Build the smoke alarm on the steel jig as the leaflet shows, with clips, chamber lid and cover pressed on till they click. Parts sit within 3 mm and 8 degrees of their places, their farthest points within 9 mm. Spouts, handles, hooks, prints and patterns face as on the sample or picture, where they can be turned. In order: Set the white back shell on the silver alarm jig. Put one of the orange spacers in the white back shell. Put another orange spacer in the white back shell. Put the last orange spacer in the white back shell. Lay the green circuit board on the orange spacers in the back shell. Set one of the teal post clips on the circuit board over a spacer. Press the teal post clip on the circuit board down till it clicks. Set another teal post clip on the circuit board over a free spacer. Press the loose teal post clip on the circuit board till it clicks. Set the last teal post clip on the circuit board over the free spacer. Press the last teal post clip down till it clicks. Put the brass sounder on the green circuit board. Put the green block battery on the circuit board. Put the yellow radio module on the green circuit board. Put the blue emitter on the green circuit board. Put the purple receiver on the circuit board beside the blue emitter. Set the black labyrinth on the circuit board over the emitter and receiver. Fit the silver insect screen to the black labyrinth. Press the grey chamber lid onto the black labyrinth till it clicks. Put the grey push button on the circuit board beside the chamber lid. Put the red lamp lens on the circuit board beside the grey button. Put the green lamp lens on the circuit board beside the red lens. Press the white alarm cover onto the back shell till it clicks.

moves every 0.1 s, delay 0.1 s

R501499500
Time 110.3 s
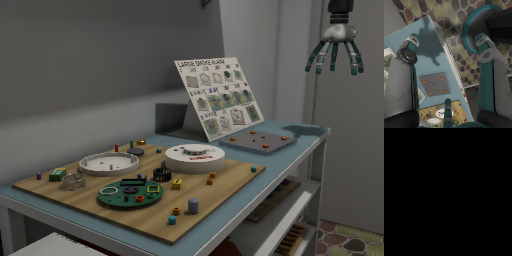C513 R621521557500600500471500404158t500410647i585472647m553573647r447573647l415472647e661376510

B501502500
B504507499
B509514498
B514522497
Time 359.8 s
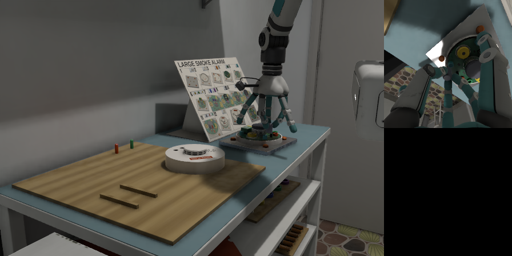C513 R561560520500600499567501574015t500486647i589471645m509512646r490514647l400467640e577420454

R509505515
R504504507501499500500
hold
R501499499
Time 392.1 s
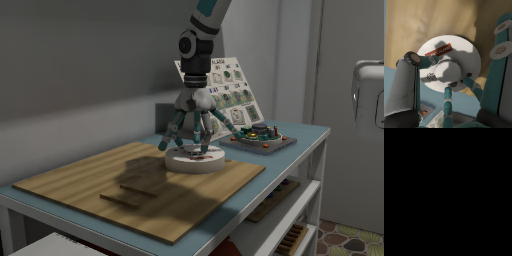C513 R503564477500600499450501586072t500456646i612464629m526535646r474535646l388464629e547420436

hold
hold
R501499500t500501500m499500500r500499500
Rt500505500m497497500r502496500
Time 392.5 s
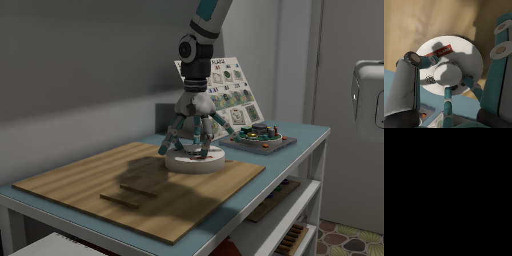C513 R503566477500600499450500587072t500456646i612464629m526535646r474535646l388464629e546421436

hold
Rt500505500r503497500
Rt500505500m498497500r503497500
Rt500505500r503497500
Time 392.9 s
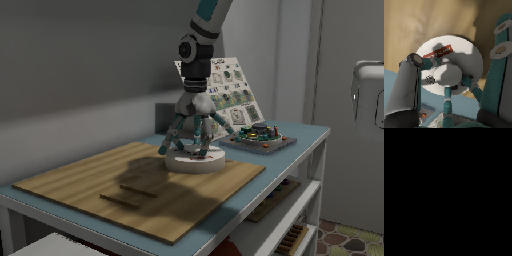C513 R503566477500600499450500587063t500461646i612464629m524533646r477532646l388464629e546421436

Rt500505500m498497500r502497500
Rt500499500m498497500r502497500
Rt500499500m498497501r499500500
Rt500505499m499499500r502497499
Rt500515495i498501502m495494497r506492497l502500502
Rt500522491i495501504m491488494r511486494l504501503
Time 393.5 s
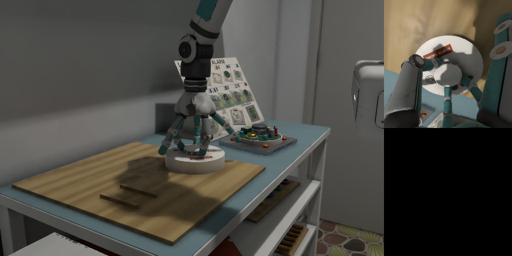C513 R503566477500600499450500586057t500464647i612464629m522530647r478530646l388464629e546421436

Rt500522490i494502505m489485493r512484493l506502505
R501494500i494502505m489484493r512483492l506502505
R501487500500501500500i494502505l506502505
R501480500500504500500i494502504l506502505
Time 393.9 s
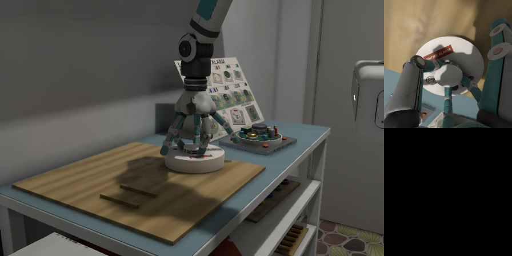C513 R503565477500600499450500587054t500467646i606466634m521529646r479530646l394465634e546420436

R502476501500508500500i494502504l506502504
R503474503500513500500i494502504l506502504
R504476504500517500500i494502504l506502504
R506478505500519500500i494502504l506502504
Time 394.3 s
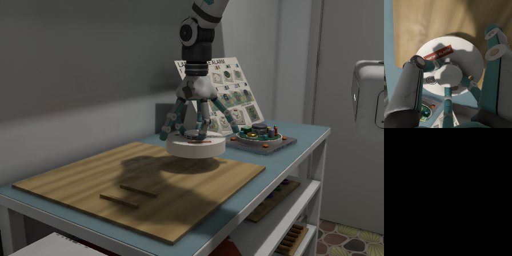C513 R503555478500600500463500593054t500467646i599468639m521529646r479530646l400468639e551415433

R508478507500519500500i494502504m488485493l506502504
R510480509500519500500i494502503l507502504
R511482511500519500500i494502503l506502503
R512485513500518500500
